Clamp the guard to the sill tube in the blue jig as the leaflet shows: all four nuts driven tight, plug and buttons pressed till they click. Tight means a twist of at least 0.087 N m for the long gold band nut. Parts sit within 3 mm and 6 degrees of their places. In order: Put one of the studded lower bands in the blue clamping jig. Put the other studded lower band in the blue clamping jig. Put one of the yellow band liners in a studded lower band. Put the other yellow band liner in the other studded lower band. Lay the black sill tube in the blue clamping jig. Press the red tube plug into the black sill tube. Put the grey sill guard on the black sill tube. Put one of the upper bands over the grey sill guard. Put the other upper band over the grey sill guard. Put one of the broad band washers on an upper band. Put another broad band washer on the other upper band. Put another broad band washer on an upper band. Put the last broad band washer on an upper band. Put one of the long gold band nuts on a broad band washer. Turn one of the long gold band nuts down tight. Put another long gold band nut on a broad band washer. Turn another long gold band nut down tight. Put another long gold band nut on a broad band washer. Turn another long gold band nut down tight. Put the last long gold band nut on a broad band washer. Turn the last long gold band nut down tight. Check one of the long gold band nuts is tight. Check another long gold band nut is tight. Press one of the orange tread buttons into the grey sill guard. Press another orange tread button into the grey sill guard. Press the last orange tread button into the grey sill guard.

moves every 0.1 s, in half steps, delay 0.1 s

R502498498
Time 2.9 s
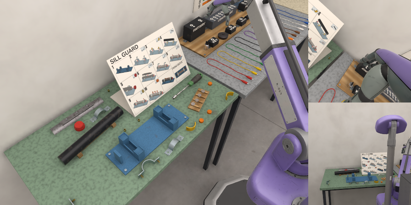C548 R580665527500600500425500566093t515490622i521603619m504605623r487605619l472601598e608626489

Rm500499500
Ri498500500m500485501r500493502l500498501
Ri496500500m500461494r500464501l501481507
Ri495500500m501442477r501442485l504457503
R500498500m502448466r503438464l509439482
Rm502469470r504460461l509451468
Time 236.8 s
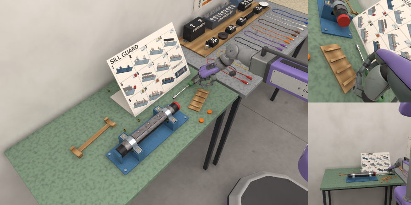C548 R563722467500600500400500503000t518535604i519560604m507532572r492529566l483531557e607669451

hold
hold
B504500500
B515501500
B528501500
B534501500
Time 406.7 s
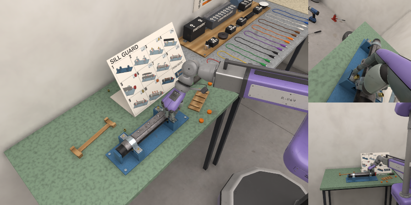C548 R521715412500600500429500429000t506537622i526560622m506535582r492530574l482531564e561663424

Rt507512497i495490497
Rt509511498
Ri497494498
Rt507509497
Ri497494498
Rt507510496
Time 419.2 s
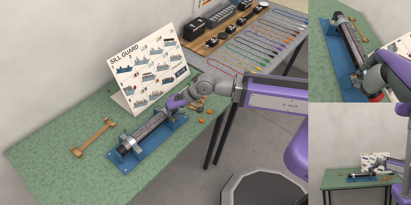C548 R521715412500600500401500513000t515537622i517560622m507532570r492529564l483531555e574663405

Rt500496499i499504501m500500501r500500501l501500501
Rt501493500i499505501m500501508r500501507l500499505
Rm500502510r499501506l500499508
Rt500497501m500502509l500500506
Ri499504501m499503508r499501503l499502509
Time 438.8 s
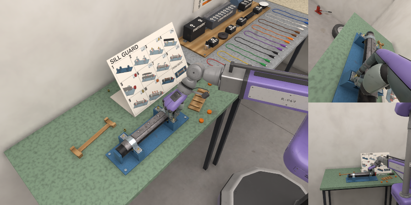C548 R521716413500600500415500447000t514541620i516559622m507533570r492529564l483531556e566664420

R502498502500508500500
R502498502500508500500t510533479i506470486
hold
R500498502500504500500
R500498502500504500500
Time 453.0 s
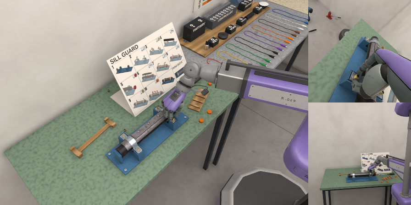C548 R521715412499600500424500435005t515530621i516564623m506536586r491531578l482532570e563663423

hold
Ri500501500
Rt500504501i500498500
hold
Rt500504500i500499500
Rt500505500i500497500
Rt500505500i501496499
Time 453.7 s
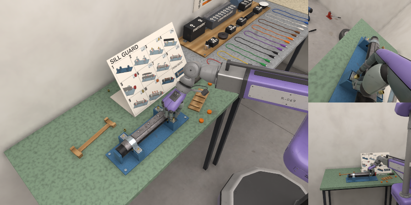C548 R521715412499600500424500435000t515534622i516563622m506536586r491531578l482532570e563664423

Ri501495499
Rt500505500i500501500
Rt500501499i499506501
Rt502515493i501491498m500499498r500499497l501500499
Rt504528484i504475491m500498496r500499496l501499497
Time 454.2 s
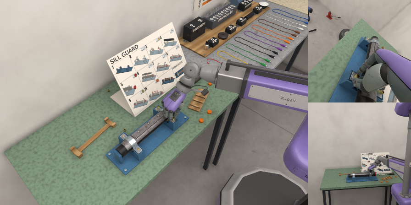C548 R521715412499600500424500435000t515538622i516564622m506536586r491531578l482532570e563663423

R502498500t506535478i507465484m500498496r500499496l502499496
Rm500498496r500499496l502499496
Rt506537478i505465483m500498496r500499496l502500496
Rt506537477i506466483m501498496r500499496l501499496
Rt507538476m501498496r500499496l501499496
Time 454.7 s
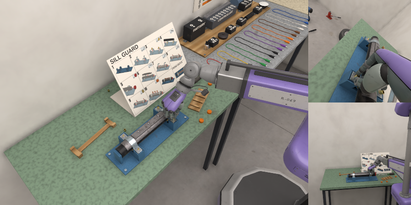C548 R521716412499600500424500435000t515541621i516559622m506535583r492530573l484531564e563664423

Rm501498496r500499496l501499496
Rr500499496
R502498500500502500500m500498496r500499496
R502498500500506500500r500499496l500501499
R502498500500510500500
R502498500500510500500
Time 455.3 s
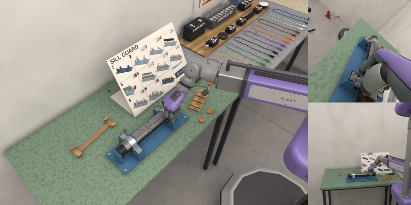C548 R521716412500600500423500437000t514541621i517559622m506535582r492528568l484530559e564664423

R502498500500512500500t508537476m500499496r500500497l500501499
R502498500500512500500
R502498500500512500500
R502498500500512500500t509537476m501499496r500501498
hold
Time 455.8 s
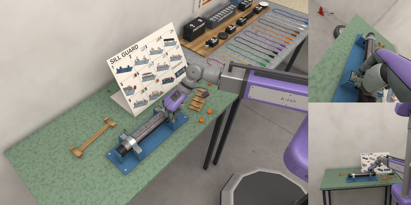C548 R521716412500600500417500444000t513541621i517559622m506535580r492528565l483531557e565664421

R502498500500504500500m500499496
Rt510537476m500499496r499501498
hold
Rt511537476m500499496
R500498502500502500500
R500498502500506502500m500499497
R500496502500510502500m500499497
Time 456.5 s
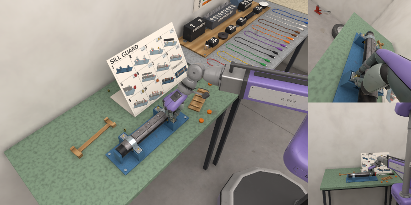C548 R521716412500600500415500447000t513541621i517559622m507534573r492529564l483531556e566663420

R502498500500514502500
R502498500500514500500
hold
Rt512538475
hold
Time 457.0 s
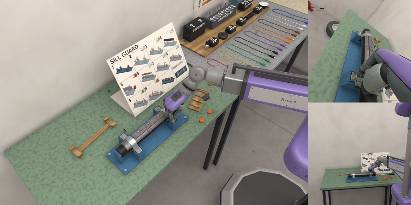C548 R522716412500600500411500455000t513541621i517559622m507533570r492529564l483531556e568663418

hold
R500498502500504500500
R500498502500506500500t513538475i506467484
R500498502500508500500
R500498502500508500500
hold
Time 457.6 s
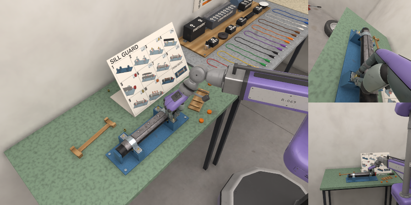C548 R521716412500600500409500458000t513541621i517559622m507533570r492529564l483531556e568663418

hold
hold
R502498502500504502500
R502498502500506502500
R500498502500506500500
Rt515538474
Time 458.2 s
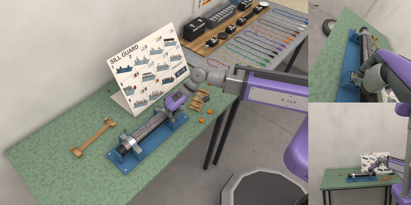C548 R522716412499600500408499461000t513541621i517559622m507533570r492529564l483531556e569664417

hold
hold
R500496502t508521490i502483494r500500499
Rt499500500i500499500r500501500l499500500
Rt499500500i501500500r499500500l499500500
R502498500t499500499i501500500r499500500l501500500
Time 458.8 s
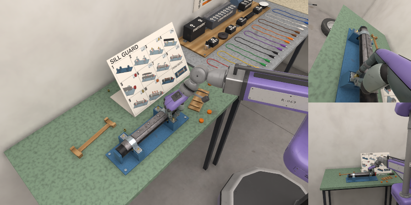C548 R521715413500600500408500462000t513539622i516561622m507533570r492529564l482531556e569663417

Rt500500499i501500500r500499500l501500500
Ri499501500
R504496501t501496499i499505500m500500501l500500501
Rt502491500i498507501m500501508r500500504l500499505
Rt502491500m500501511r500502509l500500509
Rt501495501i499502501m500501507r500502509l500501510
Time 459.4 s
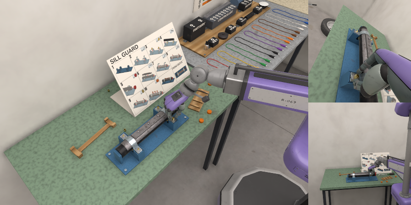C548 R521715412500600500408500462002t514533621i516567623m507533575r492528567l482530559e569663417

Ri500498500m500500506
R502492500i500497500m500501505r500501503l500502504
R502482500t501501500r499501503l500501502
R502466502m500503504l500501502
R502452502i500499500m500502503l500500502
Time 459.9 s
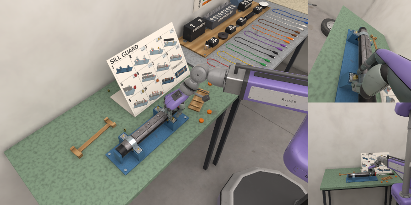C548 R521713412500600500408500462005t514530622i515565623m507534584r491531576l482532568e569662417

R502454502r500500501
R502472500
Rl500500502
hold
hold
R472488501498498500500t500499500i500501500
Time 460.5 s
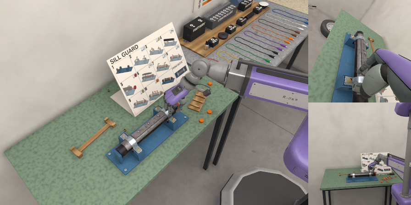C548 R521706412500600500408500462005t515530622i515565623m507536587r491531578l482532570e569656417

R439476498498494500500
R404476496500490500500
R389486492500488502500i500501500
R381500493500488502500
R381514493500488502500
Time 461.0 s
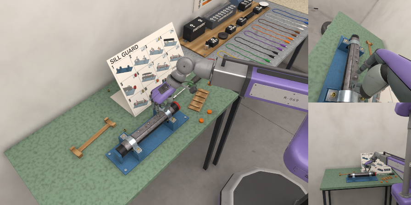C548 R505703411500600500410500457006t515529622i515566623m507536587r491531578l482532570e553653418

R383528493500488500500
R385538493498490502500
R395546493498490502500
R412550494500492502500
R433548497500494502500
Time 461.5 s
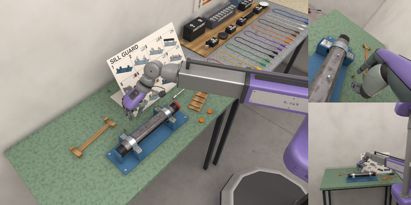C548 R477710409501600499414500448007t515529622i515566623m507536587r491531578l482532570e523659420

R451540496500496502500
R475522498
R494508499500498502500
hold
hold
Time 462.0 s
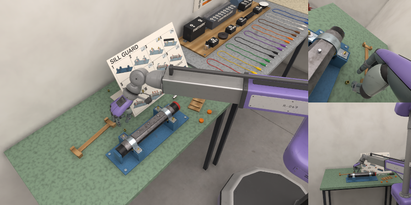C548 R466719409500600500416500445007t515529622i515566623m507536587r491531578l482532570e511666421

hold
R502496500500514500500
R502496500500528500500
R504496499500536500500
R504496501500534502500
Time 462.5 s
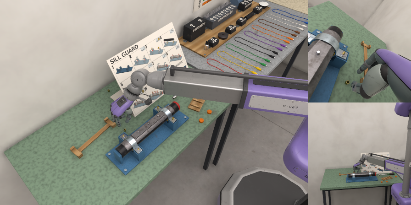C548 R466719409500600500412500452007t515529622i515566623m507536587r491531578l482532570e513666419

R502496502500522502500
hold
hold
hold
R504522499500502500500
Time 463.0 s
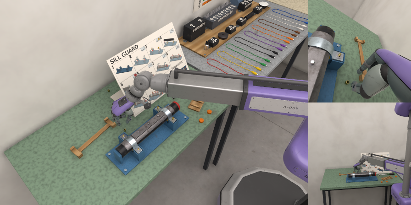C548 R466718409500600500406499467007t515529622i515566623m507536587r491531578l482532570e516666416

R504544499500504500500
R504554499
R504544499502502500500
R502534502
R502524500
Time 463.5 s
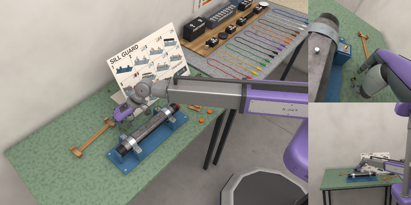C548 R466728409500600500405500469007t515529622i515566623m507536587r491531578l482532570e516674415

hold
R504502499
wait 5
R502496500
hold
hold
hold
Rt500504500i500496499
Rt500505500i500495499
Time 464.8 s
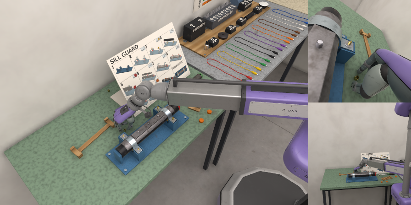C548 R466731409500600500405500469006t515529622i515566623m507536587r491531578l482532570e516677415

Rt500505500i500497500
Rt500504500i500501500
Rt500504500
Rt500504500i500498500
Rt500504500i501496499
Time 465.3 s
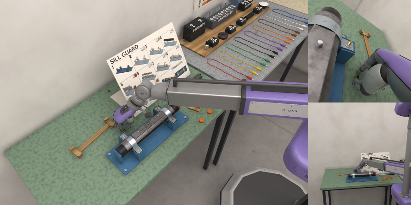C548 R466731409500600500405500469000t515536622i516563622m507536587r491531578l482532570e516677415

Rt500504500i501495499
Rt500502500i500499500
Rt500504498i500498500m500500499r500500499l501500500
Rt501509496i501493498m500498496r500499496l501500497
Ri501492498l502499496
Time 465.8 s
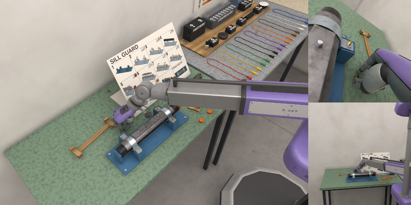C548 R466731409500600500405500469000t515539622i516561622m507536586r491531578l482532570e516677415

Rt501509497i501491498m500498496r500499496
Rm500498496r500499496l502500496
Rt501508497m500498496r500499496l502500496
Rt501509497m500498496r500499496
Ri501493498m500499496r500499496l501499496
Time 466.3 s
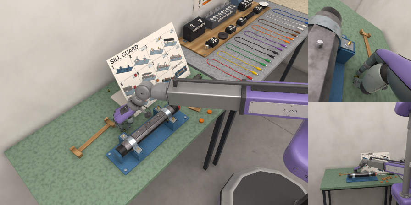C548 R466731409500600500405500469000t515539622i516559622m506534582r491530573l484531563e516677415

R502494500m500499496r500499496l500499496
R502480500m500499496r500499496
R504462499m500499496r500499496l500500498
R505436493500498500500m500499496r500500496l500501498
R510416484498494500500m501499496r500500496
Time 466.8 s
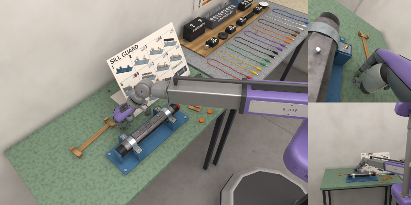C548 R466727409500600501405500469000t515539622i516560622m506533577r492528568l483530558e516674415

R517404467498488500500m501499496
R524408451500482498500m500499496r500500497
R532418434500476498500
R538432423500470498500m500500497
R546454411500466500500
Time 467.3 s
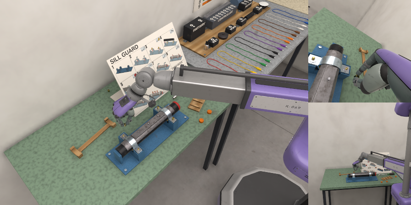C548 R471706398500600500410501456000t515539622i516560622m507532572r492528565l483531557e519657409

R550476409498464500500
R550500413498464500500
R543518428498470500500
R534532446498476500500
R524532464498484500500
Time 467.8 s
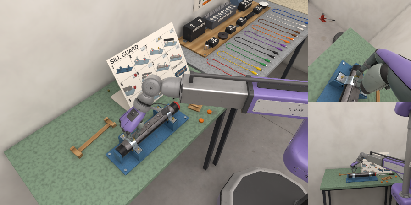C548 R482704378500600500425500433000t515539622i516560622m507532570r492528565l483531556e525653397

R515520481
R507508493
hold
hold
hold
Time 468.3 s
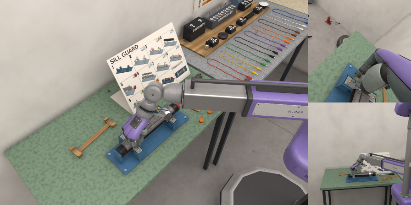C548 R484708374500600500429500430000t515539622i516560622m507532570r492528565l483531556e526658394

R504498501
R507502503
R507506507
R505508505
R505510503
R504510499
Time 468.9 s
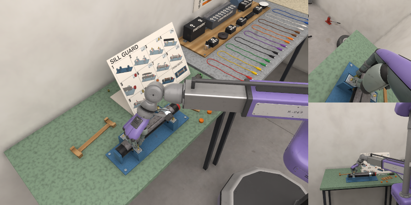C548 R485709375500600500429500430000t515539622i516560622m507532570r492528565l483531556e527659395

R502510502
R502508500
R502506502
R502504500
R502504502
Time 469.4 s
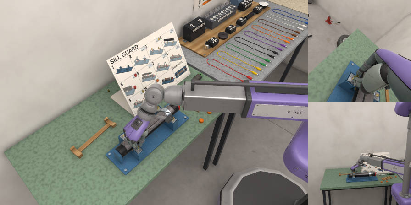C548 R485712375500600500429500430000t515539622i516560622m507532570r492528565l483531556e527661394

R502504500
R502504500
R502502500
R502502502
hold
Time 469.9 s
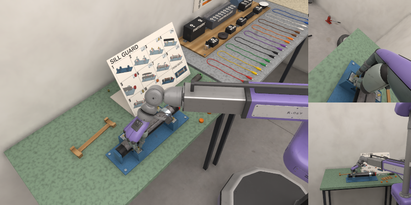C548 R485714375500600500429500430000t515539622i516560622m507532570r492528565l483531556e527662394

hold
R502500500502498500500
R500502498
hold
R500500500
hold
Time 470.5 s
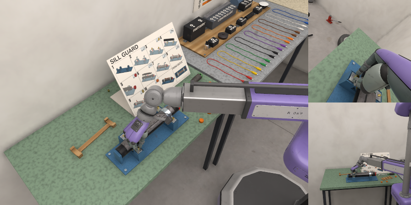C548 R484714375500600501429500429000t515539622i516560622m507532570r492528565l483531556e527662394

hold
Rt501504498i501496499m500500502r500500502l500500502
Rt500496500i500504500m500501503r500500503l500500503
Rt498496500i501505500m500501505r500501504l500500504
Rt495497500i504503500m500501504r500501504
Rt491501500i508499500m500501504r500501503l500500503
Rt490504500i509496500r500500503
Rt493506500i506495500m500500502l500501502
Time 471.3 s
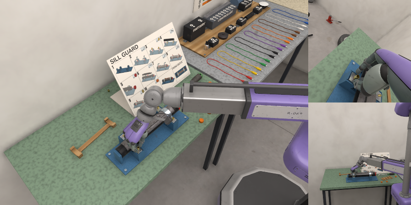C548 R484714375500600501430500429000t511536622i520563622m507534576r492529570l483531561e526663394

Rt500508499i501494499m500500502r500500502l500501502
Rt506511498i497491498
Rt509513497i495490497m500500502
Rt509510498i497494499r500501501l500500501
Ri497496499
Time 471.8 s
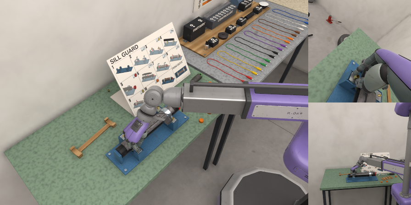C548 R484714375500600501429500429000t508540623i524555621m507535577r492529573l483532563e526663394

Rm499499502
Rt507510496i497494498r500500501
Rt507510496i497494498m499499503l500500501
Rt508511495
Ri498492497
